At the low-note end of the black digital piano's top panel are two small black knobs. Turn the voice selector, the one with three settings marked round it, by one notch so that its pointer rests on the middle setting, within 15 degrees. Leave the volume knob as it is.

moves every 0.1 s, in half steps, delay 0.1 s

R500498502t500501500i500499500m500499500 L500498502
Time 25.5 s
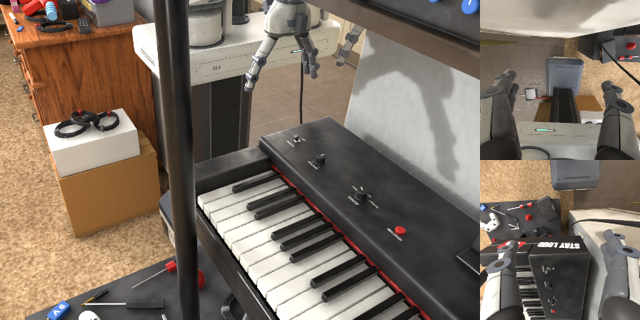C537 R524586434500600500586500550126t500425646i512574647m488574647e512535454 L576587468500600500414500449126t500575645i512426647m488426647e568536489

R496496499500498498500t500509500i500491500m500491500
R489494496t500512500i500488500m500488500
R477490488499494494500t500511500i500489500m500489500 L498498500
R464486480500490488500t500508499i500490499m500490499
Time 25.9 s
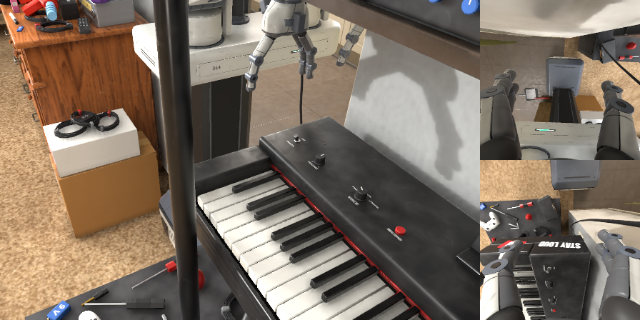C537 R523586433501600499586499552112t500435646i512564647m488564647e511535454 L576587468500600500414500449126t500575645i512426647m488426647e568536490

R452484470499488482500t500507500i500489500m500489500
R446486463496484478500t500506500i500489500m500489500
R452490458494482477500t500506500i500488500m500488500
R459494453491482473500t500507500i500489500m500489500
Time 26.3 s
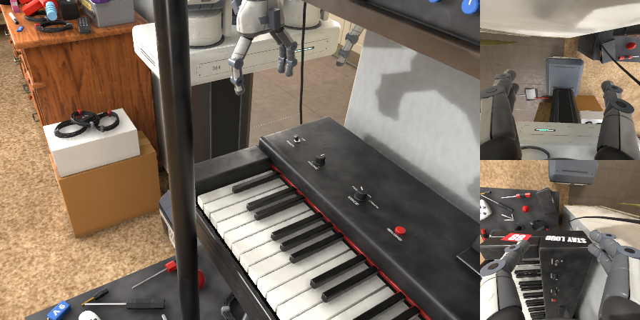C537 R513583426515599499579489560091t500443646i512551647m488551647e499534449 L575587467500600500414500449126t500575645i512426647m488426647e568536489

R472498446491482471500t500508500i500489500m500489500
R485502442488482470500t500508500i500488500m500488500
R504506434486484468500t500508500i500488500m500488500
R521510429484484468500t500509500i500495500m500495500
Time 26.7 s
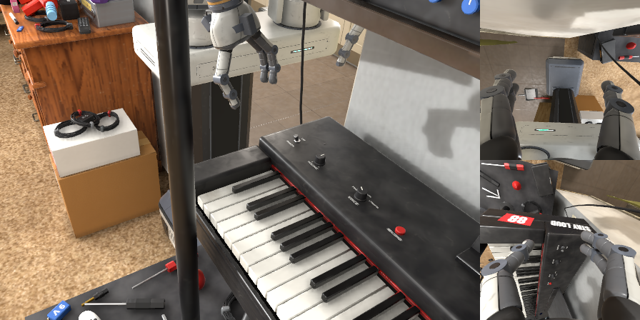C537 R509583414536593495567478571069t500452646i512538647m488538647e485535441 L575587467500600500414500449126t500575645i512426647m488426647e568536489

R540512421484486470500t500509500i500495500m500495500
R554512417485486472500t500510500i500497500m500497500
R562512417485486474500t500500499i500498500m500498500
R566514419483488477500t500509498i500490498m500490498
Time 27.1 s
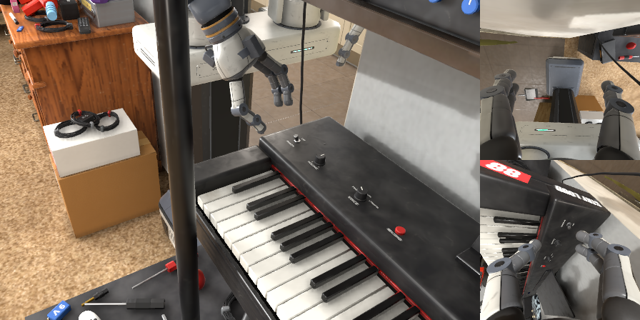C537 R518586397555583491553473580053t500462646i512532647m488532647e482541429 L575587467500600500414500449126t500575645i512426647m488426647e568536489

R571516420486488480500t500504500i500499500m500499500
R573518421487488484500
R568518428490488488500t500504500i500499500m500499500
R560516440490490492500t500502500i500502500m500502500
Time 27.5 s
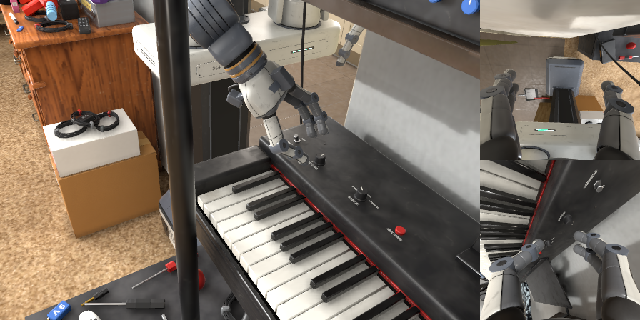C537 R532589380567574490542475587046t500467645i512529647m488529647e487548413 L575587467500600500414500449126t500575645i512426647m488426647e568536489

R550514450493492493500i500501500m500501500
R540512462495492495500
R526510473495494497500
R516506485
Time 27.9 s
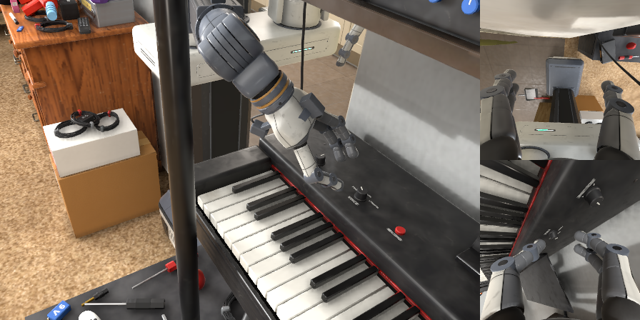C537 R542593370570571491535477591044t500469645i512530647m488530647e494553401 L575587467500600500414500449126t500575645i512426647m488426647e568536489

R509502494
hold
hold
hold
R500496502
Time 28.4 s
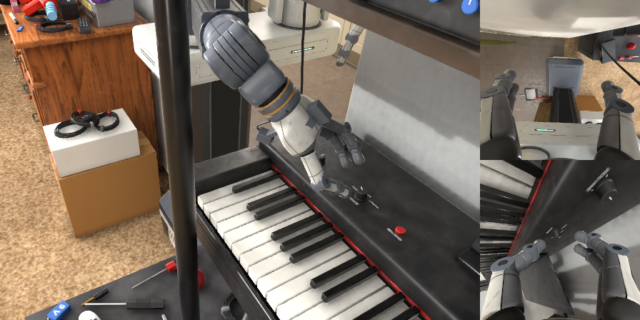C537 R544593368571570491534477591044t500469645i512530647m488530647e496554398 L575587467500600500414500449126t500575645i512426647m488426647e568536489

hold
R501494504
hold
R500494502
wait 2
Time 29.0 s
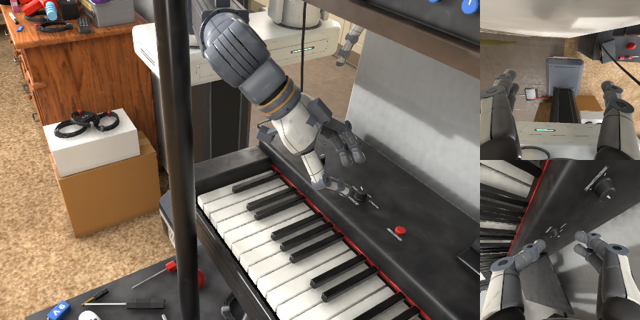C537 R544593368571570491534477591044t500469645i512530647m488530647e496553399 L575587467500600500414500449126t500575645i512426647m488426647e568536489

R504502501t500504500i500496500m500496500
R510506498498498500500i500495500m500495500
R515510495t500505500i500495500m500495500
R517512495t500504500i500495500m500495500
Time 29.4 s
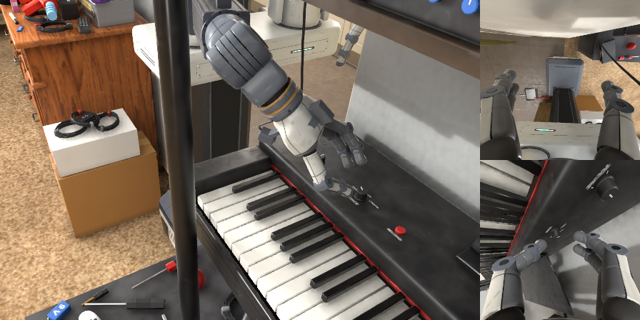C537 R545594368571570491534478591039t500471645i512528647m488528647e497554398 L575587467500600500414500449126t500575645i512426647m488426647e568536489

R517512495t500504500i500495500m500495500
R515510495t500504500i500495500m500495500
R513510495t500504500i500495500m500495500
R510508498t500504500i500495500m500495500
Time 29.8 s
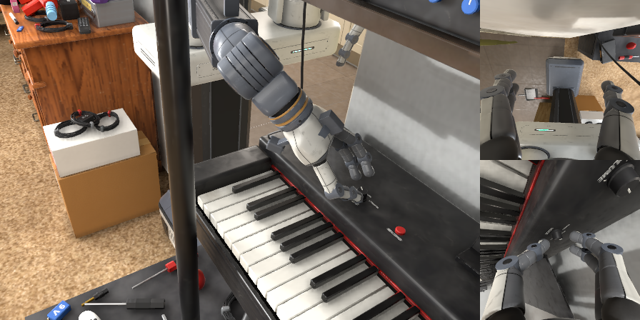C537 R548597366571570491533478592029t500476645i512522647m488522647e500556397 L575587467500600500414500449126t500575645i512426647m488426647e568536489

R508504499t500504500i500495500m500495500
R506500499t500504500i500495500m500495500
R502500500500500498500t500504500i500495500m500495500
R500498502t500504500i500495500m500495500
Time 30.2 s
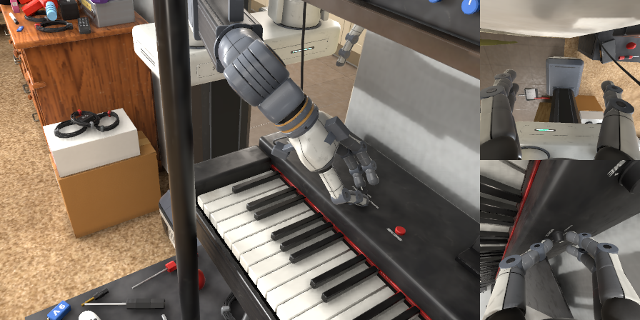C537 R550598366571570491533478592019t500481645i512516647m488516647e502558396 L575587467500600500414500449126t500575645i512426647m488426647e568536489

Rt500504500i500495500m500495500
Rt500502500i500499500m500495500
Rt500499500m500495500
Rm500495500
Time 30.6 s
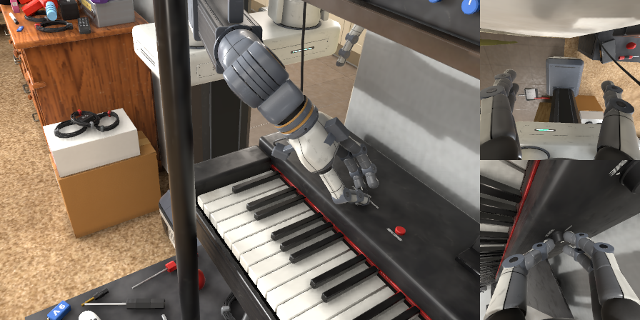C537 R550598366571570491533478592012t500483646i512513647m488511647e501558396 L575587467500600500414500449126t500575645i512426647m488426647e568536489

Rm500495500
Rt500508497i500493497m500495497
R498498502500504500500t500516494i500487495m500491495
R498498502500510500500t500522490i500482492m500487492
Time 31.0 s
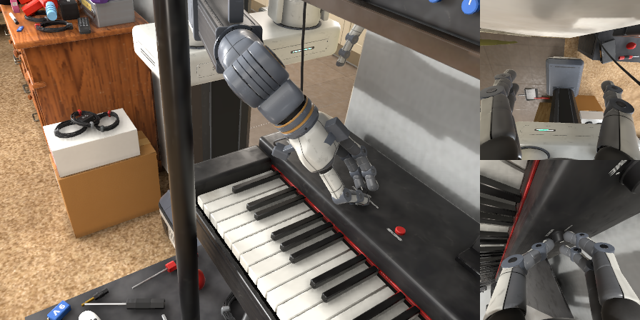C537 R551598366571570491533478592009t500483645i512513647m488505646e501558396 L575587467500600500414500449126t500575645i512426647m488426647e568536489

R499496504500520500500m500490495
R499496506500530500500t500518491i500481492
R499496508500534500500
R501496506500536500500
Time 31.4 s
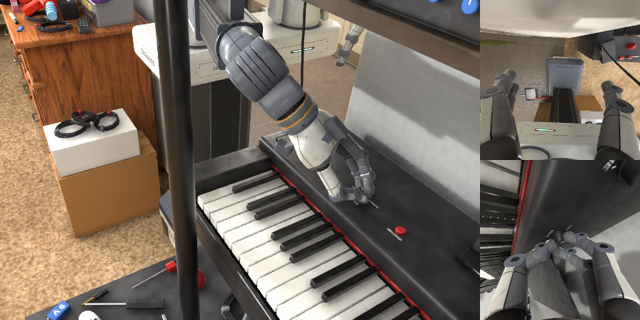C537 R550598365569570482545477586000t500487644i512513646m488496641e502558401 L575587467500600500414500449126t500575645i512426647m488426647e568536489

R501496506500536500500
R501496508498536500500
R501496506498536502500
R501496506500534502500
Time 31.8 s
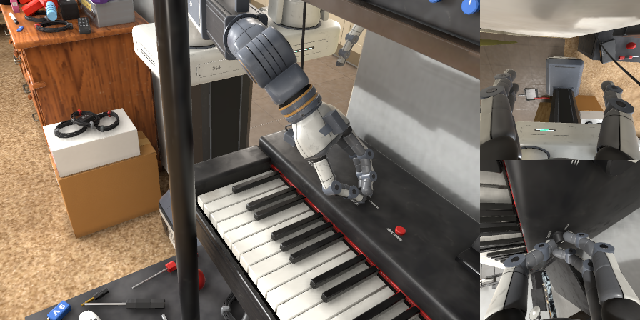C537 R550598365563570465565477572000t500487644i512513646m488495641e505558411 L575587467500600500414500449126t500575645i512426647m488426647e568536489

R501498506500536500500
R501498506500536500500
R501498506500536500500
R501498506500536500500
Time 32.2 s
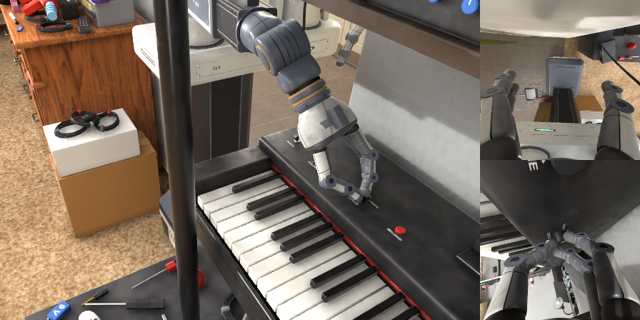C537 R550598366552570451582477553000t500487644i512513647m488495641e510558419 L575587467500600500414500449126t500575645i512426647m488426647e568536489

R501498506498536500500
R503498506498534502500
R503498506500534502500
R503498506500534500500
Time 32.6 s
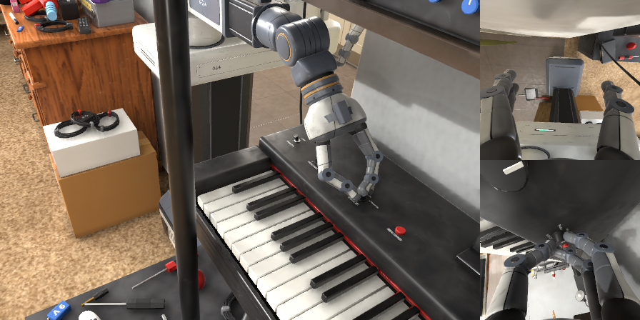C537 R550598366538570439592477531000t500487644i512513647m488495641e517559426 L575587467500600500414500449126t500575645i512426647m488426647e568536489

R501496504500526500500
R501496504500518500500
hold
hold
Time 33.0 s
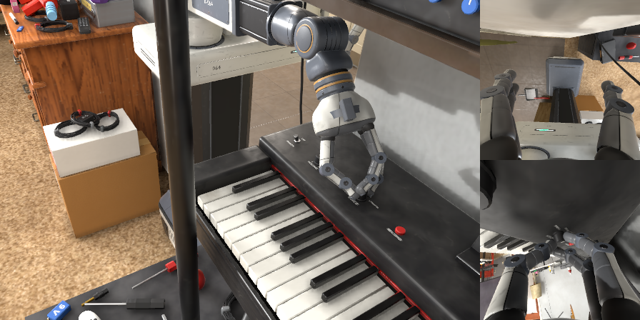C537 R550598366526570433596477513000t500487644i512513647m488495641e522558429 L576587467500600500414500449126t500575645i512426647m488426647e568536489

hold
Rt500509496i500490496m500499499
Rt500501500i500499500m500499500
R501494504500498498500t500498500i500501500m500502500
Rt500497500i500503500m500503500
R497492505498498500500t500497499i500504499m500505500
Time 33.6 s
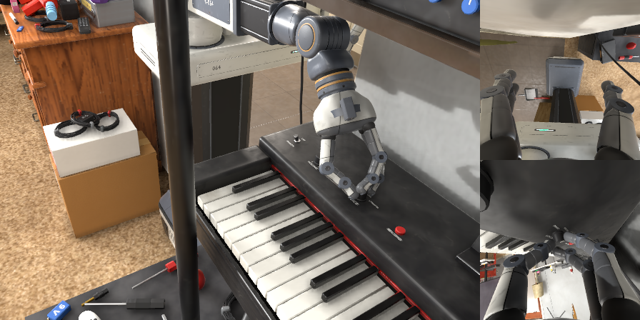C537 R550598366526570433596476513004t500484645i512514647m488496641e523558429 L576587467500600500414500449126t500575645i512426647m488426647e568536489

R494488509t500493500i500508500m500515503
R489482518498496500500t500484500i500515500m500526505
R484478525497490496500t500477501i500521500m500530505
R473474531495486497500t500473501i500526500m500536504
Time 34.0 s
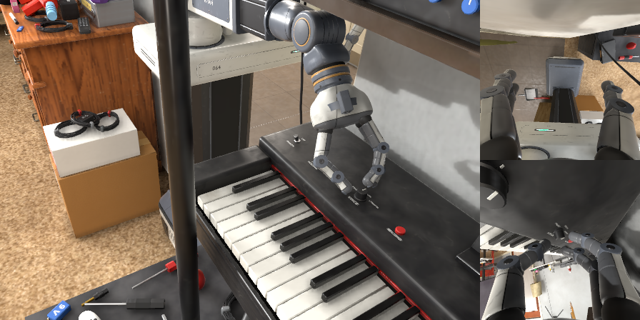C537 R549596369528569433596477516028t500474645i512524647m488513644e521557431 L576587467500600500414500449126t500575645i512426647m488426647e568536489

R462472537495482497500t500472501i500528500m500536502
R447474542498478498500t500474500i500529500m500535501
R431476543498474502500t500475500i500528499m500532499
R415484538499474506500t500483500i500521499m500523499
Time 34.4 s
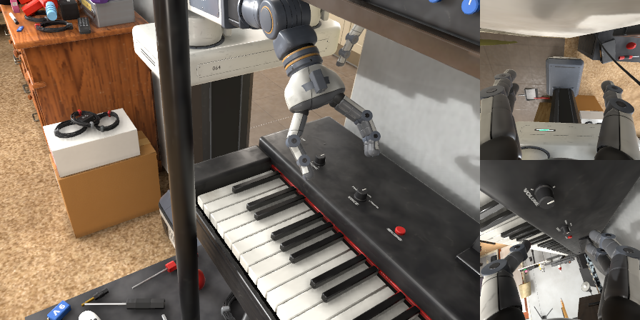C537 R540591376538567436592476529098t500441646i512557648m488555648e509555438 L576587467500600500414500449126t500575645i512426647m488426647e568536489

R406490530502474512500m500514499
R400492520505474517500t500493499
R399490513506476519500t500496499
R411488504506480519500t500498499
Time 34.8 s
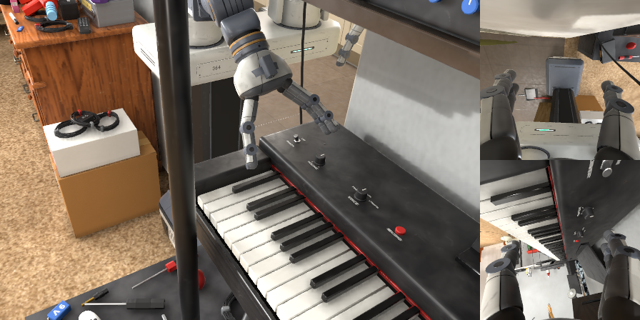C537 R521589382543571445587483546126t500426646i512574646m488574647e492552440 L575587467500600500414500449126t500575645i512426647m488426647e568536489

R429486501507484517500
R453488499505490513500
R471492499503494508500
R486494501
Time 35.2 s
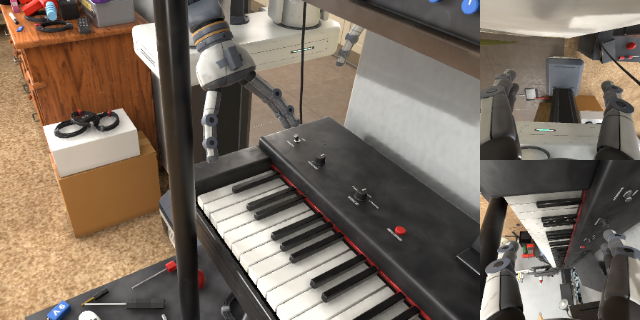C537 R507587382540578451583491555126t500425645i512574646m488574647e481547437 L575587467500600500414500449126t500575645i512426647m488426647e568536489

L500498502
hold
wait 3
R500500500
hold
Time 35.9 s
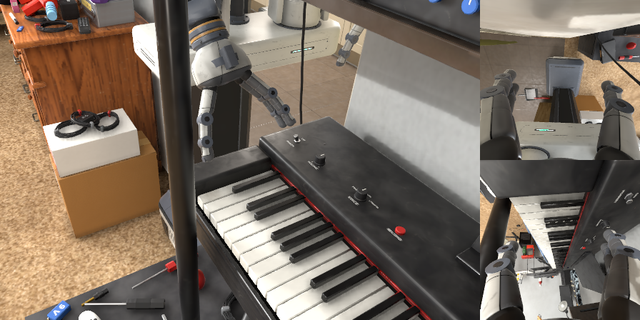C537 R506587382540578452583491555126t500425645i512574646m488574647e480546436 L575587467500600500414500449126t500575645i512426647m488426647e568536489

hold
hold
hold
hold
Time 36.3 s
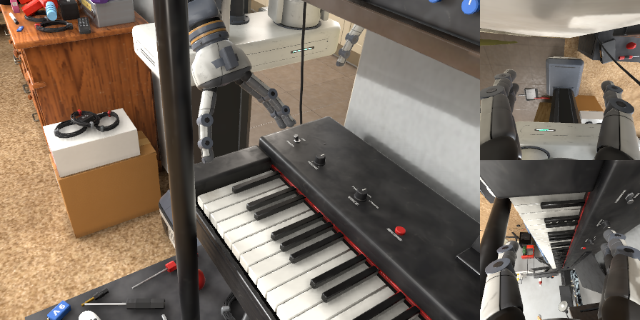C537 R506587382540578452583491555126t500425645i512574646m488574647e480546436 L575587468500600500414500449126t500575645i512426647m488426647e568536489

hold
hold
hold
hold
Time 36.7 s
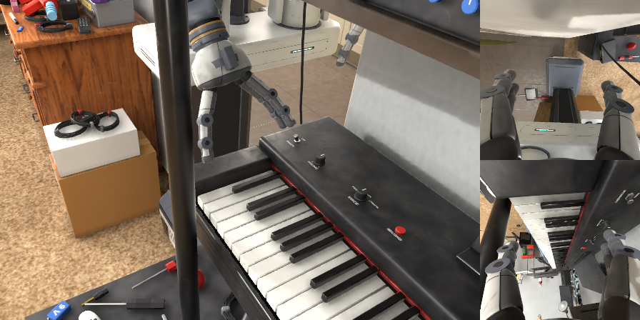C537 R506587382540578452583491555126t500425645i512574646m488574647e480546436 L575587468500600500414500449126t500575645i512426647m488426647e568536489

hold
hold
hold
hold
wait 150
done
